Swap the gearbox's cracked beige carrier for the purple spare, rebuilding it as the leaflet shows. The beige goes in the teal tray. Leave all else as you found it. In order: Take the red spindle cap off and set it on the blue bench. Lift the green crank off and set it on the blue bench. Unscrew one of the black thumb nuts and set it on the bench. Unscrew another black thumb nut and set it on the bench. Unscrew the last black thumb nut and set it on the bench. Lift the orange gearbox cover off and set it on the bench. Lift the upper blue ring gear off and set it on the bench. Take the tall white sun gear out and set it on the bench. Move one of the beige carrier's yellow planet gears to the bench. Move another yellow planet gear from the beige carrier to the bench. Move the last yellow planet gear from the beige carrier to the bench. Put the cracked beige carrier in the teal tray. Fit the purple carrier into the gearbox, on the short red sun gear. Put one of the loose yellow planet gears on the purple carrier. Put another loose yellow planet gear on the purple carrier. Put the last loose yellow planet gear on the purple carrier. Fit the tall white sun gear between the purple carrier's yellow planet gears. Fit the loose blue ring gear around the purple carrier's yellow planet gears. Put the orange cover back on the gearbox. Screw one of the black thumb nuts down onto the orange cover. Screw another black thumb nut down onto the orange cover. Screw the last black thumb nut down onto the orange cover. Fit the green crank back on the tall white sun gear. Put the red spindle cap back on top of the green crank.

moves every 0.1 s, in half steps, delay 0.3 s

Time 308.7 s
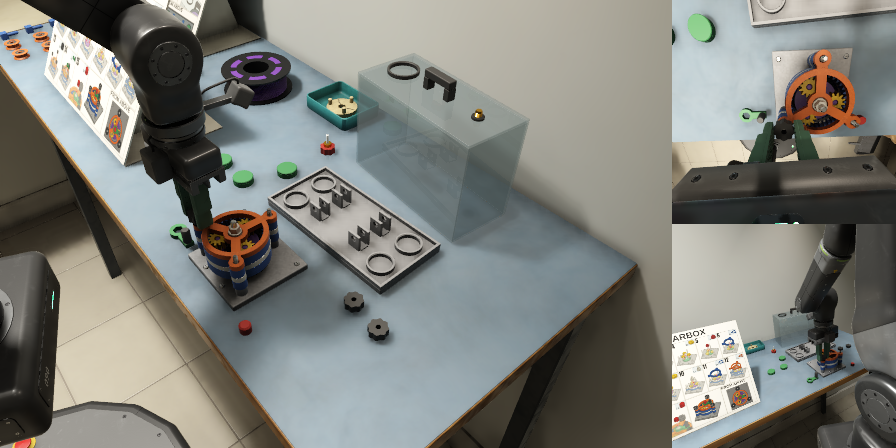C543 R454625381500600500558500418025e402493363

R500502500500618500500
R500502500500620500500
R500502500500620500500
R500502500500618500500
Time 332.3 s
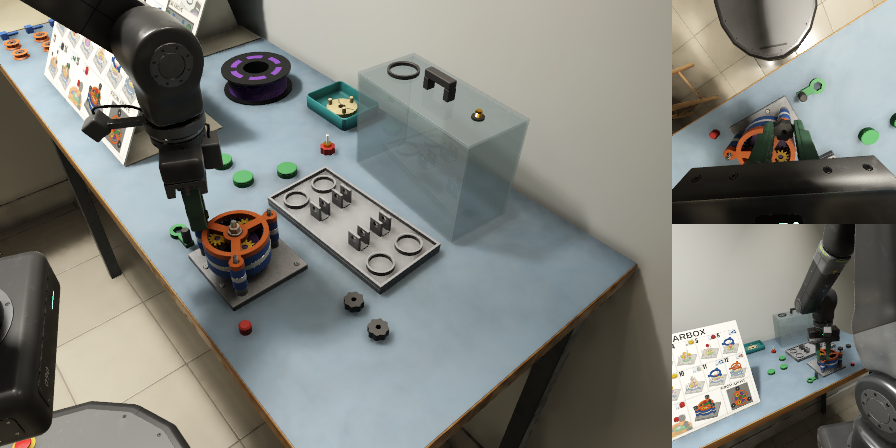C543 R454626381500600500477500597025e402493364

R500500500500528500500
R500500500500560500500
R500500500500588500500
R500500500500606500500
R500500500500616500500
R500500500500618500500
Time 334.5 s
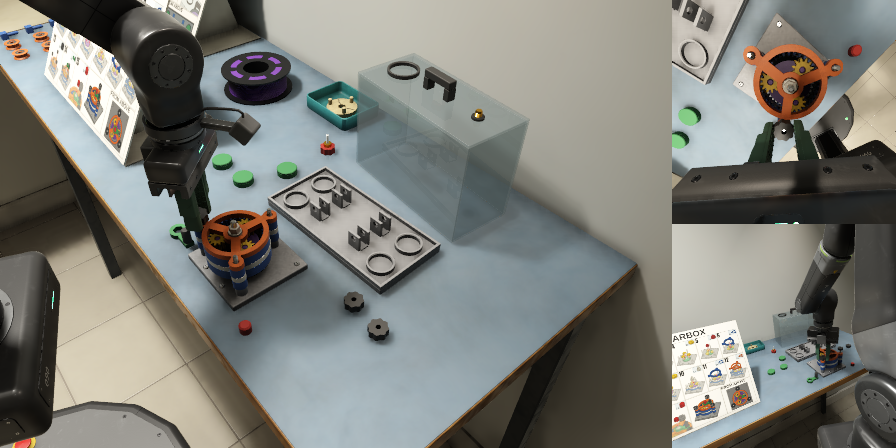C543 R455626381500600500475500403025e402493364

R500500500500618500500
R500500500500614500500
R500500500502596500500
R500500500502572500500
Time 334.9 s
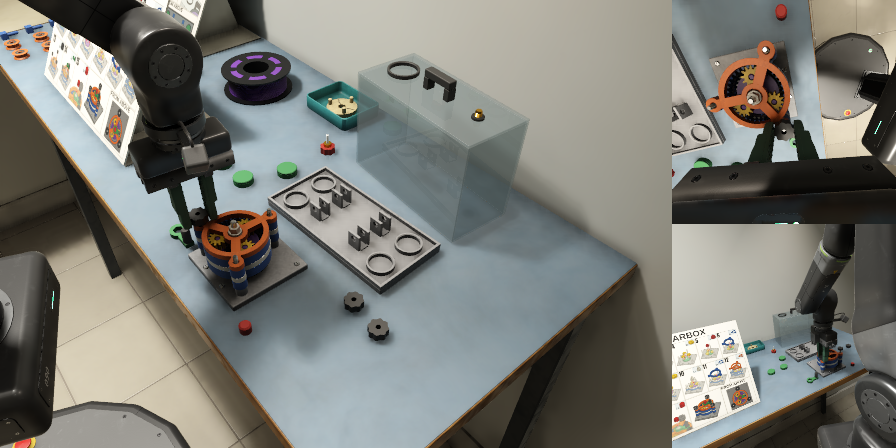C543 R455626381500600500410500456025e402493364

R500500500500540500500
hold
hold
R500500498500504500500
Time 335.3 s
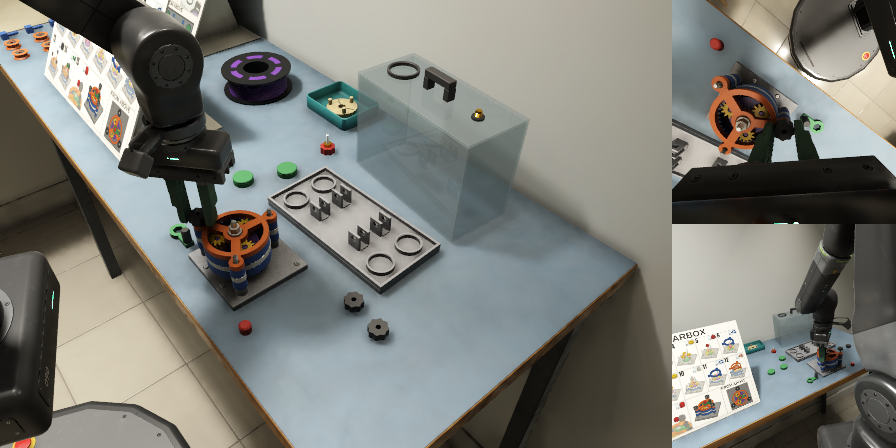C543 R455626381500600500403500522025e402493364

R498500498500504500510
R498500498500504500509
hold
hold
R500500500
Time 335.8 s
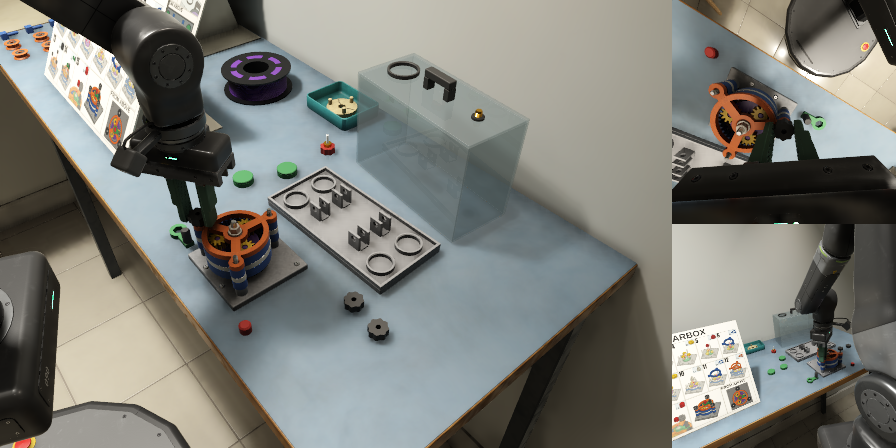C543 R455626381500600500404500528025e402493364

hold
hold
hold
hold
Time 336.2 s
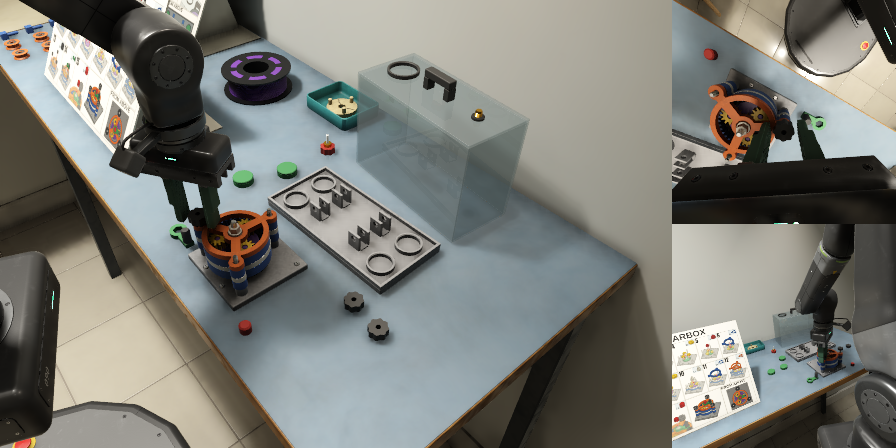C543 R454626381500600500404500529034e402493364

hold
R500488500
R500474498500498500500
R504464497500492500500
R513460492500482500500
R532472484500458500500
R553488476500434500500
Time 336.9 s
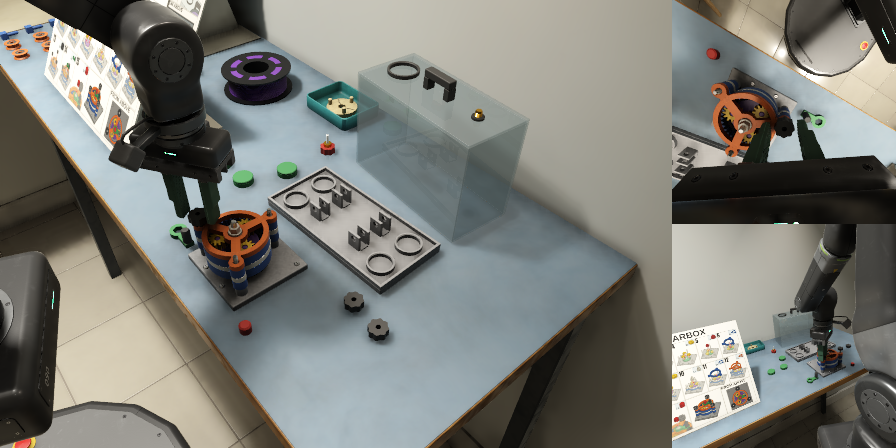C543 R455624381500600500404500529034e401492363

R572498471500414500500
R581500464500400500500
R586500460500392500500
R586500460500390500500
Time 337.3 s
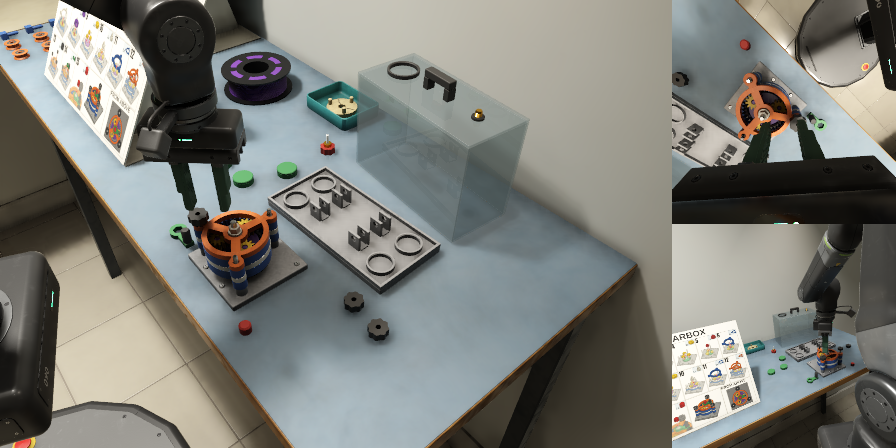C543 R461618378500600500400500499034e401492360

R587500463500390498500
R585500462500390498500
R583506462498392498500
R579516462498396500500
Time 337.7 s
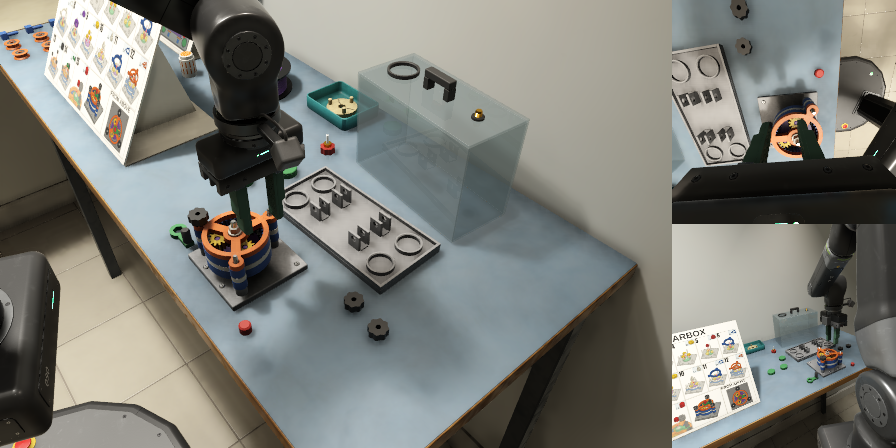C543 R480618370499600500429500430034e413496361

R566536468500414500500
R551556478500434498500
R530564488500458498500
R513560494500480498500
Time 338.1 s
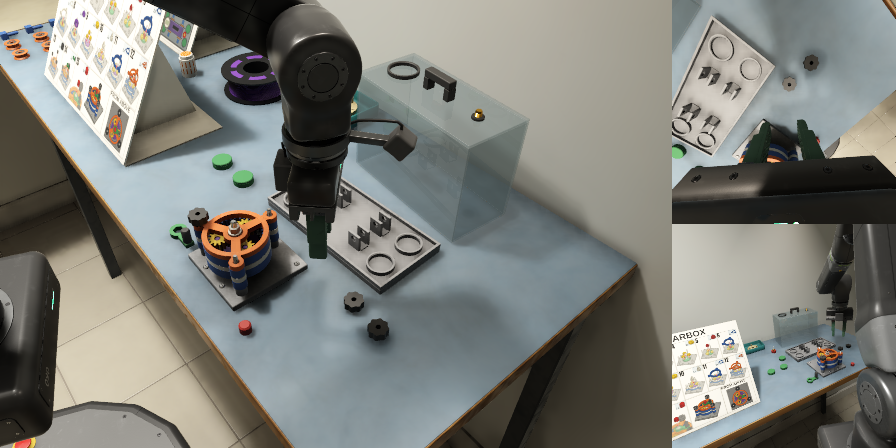C543 R498620362499600500500500400034e427502360

R502544496500492498500
R498526500
R498510500
hold
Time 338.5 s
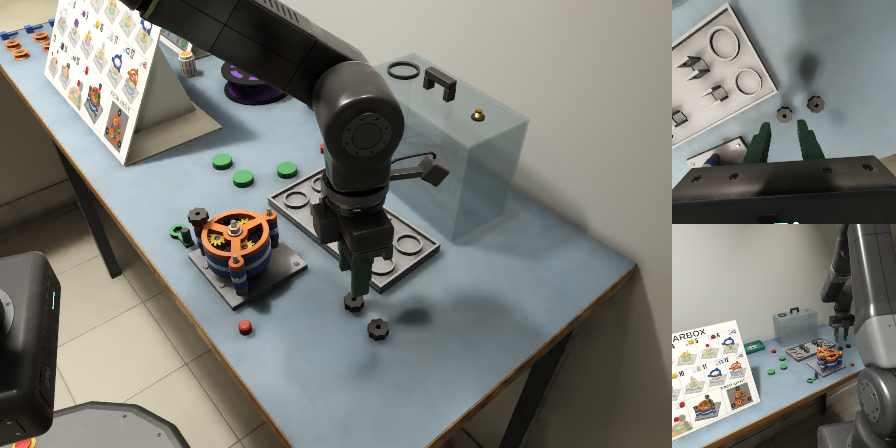C543 R506633358500600500533501406034e440509360

hold
hold
hold
R498500502
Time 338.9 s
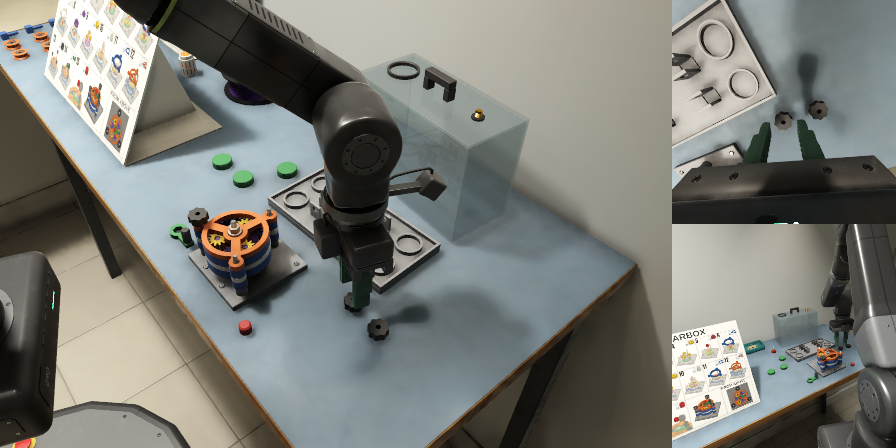C543 R506636358500600500534500406034e442511361

hold
R496498501
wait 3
R500506500
R500516500
R498522500
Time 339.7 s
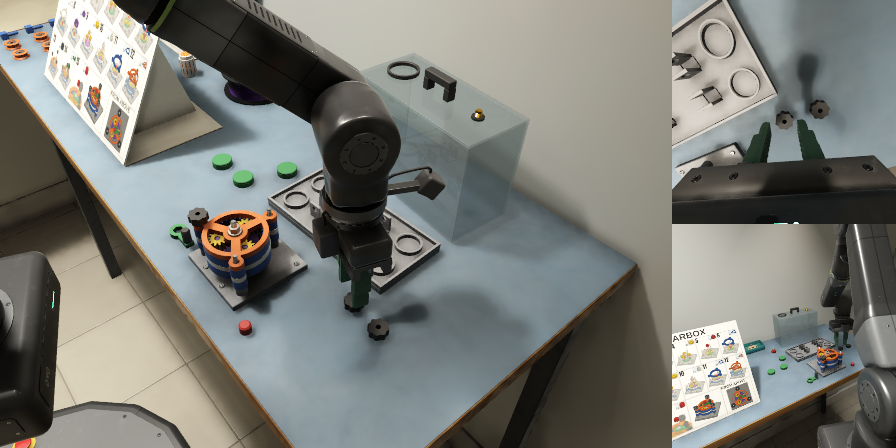C543 R506636358500600500534500406034e442510361

R498524500
R498520500
R498516500
R498508500
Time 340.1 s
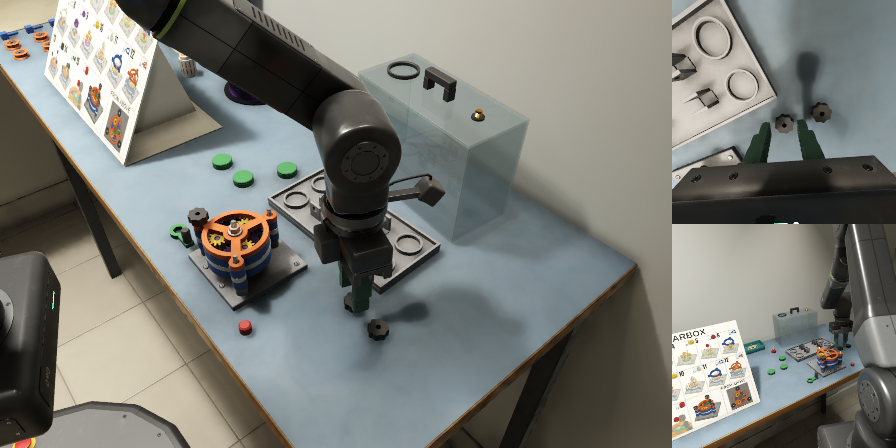C543 R506639358500600500534500406034e443512361

hold
hold
R498498500500500500466
hold
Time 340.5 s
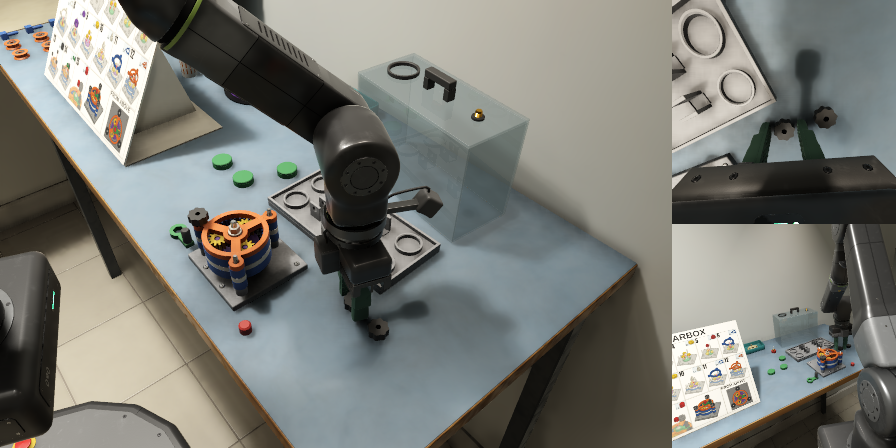C543 R506643358500600500534500406034e446514362

hold
hold
hold
hold
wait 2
